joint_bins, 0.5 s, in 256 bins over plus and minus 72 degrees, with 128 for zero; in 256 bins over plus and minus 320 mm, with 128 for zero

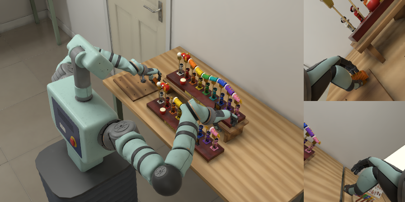R joints 102 122 -81 139 85 -78 92, 399 -402 362, 32 -12 -94, 88 -32 34, 39, tips 12 14 104, 20 65 105, 6 65 105. L joints 58 65 -74 93 36 -42 85, 590 294 48, 24 -2 -97, -97 6 -24, 19, tips 13 -24 104, 20 -54 106, 5 -56 105. Torso joints 297. Base. Camera -403 -1031 1381, 44 60 -67, 80 -60 -2

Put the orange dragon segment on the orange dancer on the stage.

128 128 128 128 128 128 128 125 128 128 128 128 128 128 128 128 128 148 141 129 146 159 109 122 14 128 128 128 128 128 128 128 128 128 128 128 128 128
